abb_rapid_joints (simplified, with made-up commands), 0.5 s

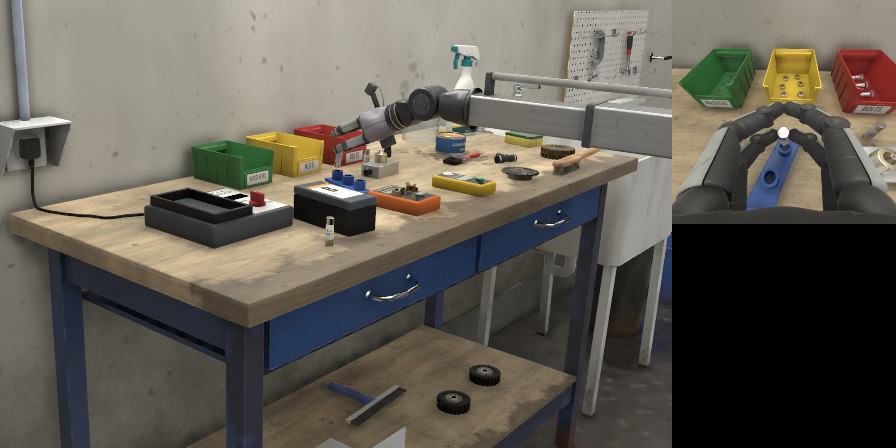R joints 85 201 217 0 -26 90, 146 -1114 98, 8 -89 -44, -100 -8 0, 0, tips 18 -6 146, 18 7 146, -18 12 146, -18 -14 147. Torso joints 777. Camera 1576 50 453, -74 -61 -29, -64 77 3
MoveAbsJ [85.0,201.4,216.7,-0.2,-26.4,90.3], v10, fine, tool0;
g_MoveTo 0.0;
Set_thumb [18.4,-6.2,146.0];
Set_index [18.4,6.9,145.9];
Set_middle [-18.4,12.2,146.3];
Set_ring [-18.4,-14.2,146.8];
Set_torso [777.4];

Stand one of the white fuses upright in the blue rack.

MoveAbsJ [85.1,204.0,219.3,0.0,-28.8,90.2], v30, fine, tool0;
Set_thumb [18.4,-4.0,145.0];
Set_index [18.4,3.2,144.2];
Set_middle [-18.4,6.9,144.2];
Set_ring [-18.4,-8.0,144.8];
